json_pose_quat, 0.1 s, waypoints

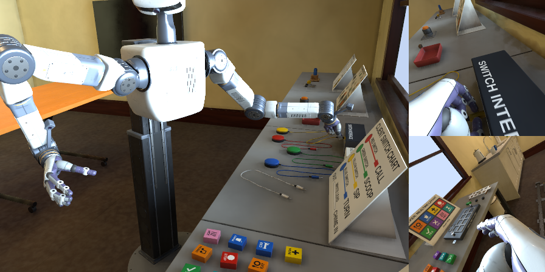R 207 -467 195, 81 50 -31, 52 -86 -5, 96, tips 15 -12 123, 21 106 124, 4 106 125, -13 107 122, -28 104 102. L 445 743 33, 37 21 -91, 49 -87 0, 2, tips 16 -34 106, 18 -58 109, 7 -45 63, -10 -43 56, -22 -42 51. Base. Camera 1021 -786 620, -66 66 -35, 71 70 -3
{"right": {"position": [0.207, -0.467, 0.195], "rotation": [0.175, -0.784, -0.204, -0.559], "gripper": 0.096, "thumb": [0.015, -0.012, 0.123], "index": [0.021, 0.106, 0.124], "middle": [0.004, 0.106, 0.125], "ring": [-0.013, 0.107, 0.122], "little": [-0.028, 0.104, 0.102]}, "left": {"position": [0.445, 0.743, 0.033], "rotation": [0.056, -0.945, -0.245, -0.209], "gripper": 0.002, "thumb": [0.016, -0.034, 0.106], "index": [0.018, -0.058, 0.109], "middle": [0.007, -0.045, 0.063], "ring": [-0.010, -0.043, 0.056], "little": [-0.022, -0.042, 0.051]}, "base": [0.000, 0.000, 0.000]}

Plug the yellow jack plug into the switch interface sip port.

{"right": {"position": [0.208, -0.467, 0.196]}, "left": {"position": [0.444, 0.744, 0.035], "rotation": [0.057, -0.945, -0.245, -0.209], "gripper": 0.005, "thumb": [0.016, -0.032, 0.106], "index": [0.018, -0.060, 0.109], "ring": [-0.011, -0.042, 0.057]}}
